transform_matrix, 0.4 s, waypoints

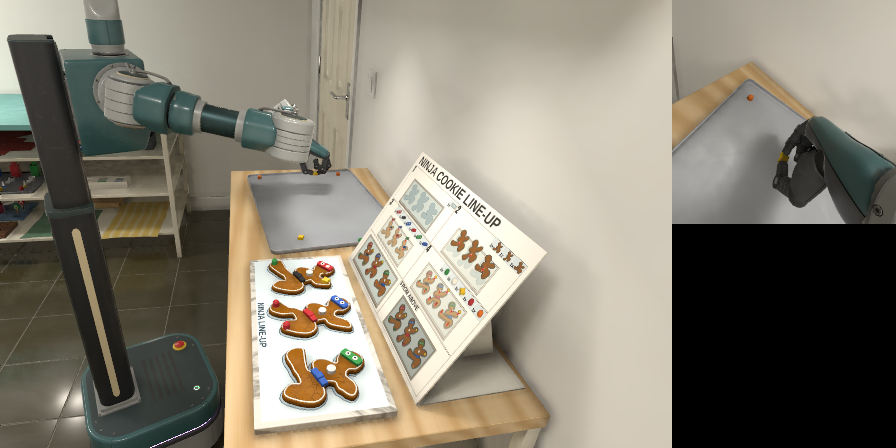R 573 -68 47, 0 0 -100, 95 -31 0, 2, tips 18 33 107, 18 58 108, 6 44 67, -10 41 61, -22 41 54. Base. Camera -67 -1187 554, 48 74 -46, 85 -52 5
matrix: 0.307 0.952 -0.002 0.573 0.952 -0.307 -0.001 -0.068 -0.001 -0.001 -1.000 0.047; gripper: 0.002; thumb: 0.018 0.033 0.107; index: 0.018 0.058 0.108; middle: 0.006 0.044 0.067; ring: -0.010 0.041 0.061; little: -0.022 0.041 0.054
base: 0.000 0.000 0.000

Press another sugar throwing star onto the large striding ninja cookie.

matrix: 0.198 0.980 -0.010 0.531 0.980 -0.198 0.005 -0.162 0.003 -0.011 -1.000 0.055; gripper: 0.000; thumb: 0.018 0.035 0.106; index: 0.019 0.055 0.107; ring: -0.010 0.041 0.060; little: -0.021 0.041 0.054
